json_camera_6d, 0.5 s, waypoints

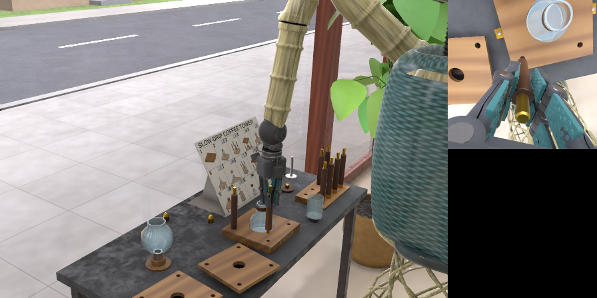R 148 161 1623, 0 93 36, 91 -14 38, 18. Base. Camera 919, 1 -93 -36
{"arm": {"position": [0.148, 0.161, 1.623], "rotation": [-0.404, -0.333, 0.852, 0.915, -0.143, 0.378], "gripper": 0.018}, "base": [0.000, 0.000, 0.000]}

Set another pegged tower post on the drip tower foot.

{"arm": {"position": [0.150, 0.176, 1.629], "rotation": [-0.404, -0.333, 0.852, 0.915, -0.143, 0.378], "gripper": 0.000}, "base": [0.000, 0.000, 0.000]}
